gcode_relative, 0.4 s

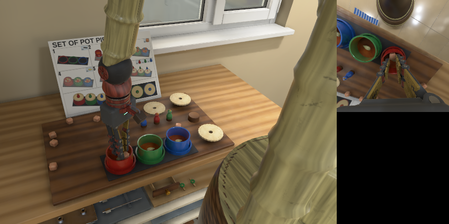R 455 251 85, 1 0 -100, -57 82 0, 19. Base. Camera -113 337 651, 74 -31 -59, -34 -94 6

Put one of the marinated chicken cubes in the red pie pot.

G91 G1 X-0.2 Y-0.1 Z-17.8 A0.0 B0.0 C0.0 S16.9
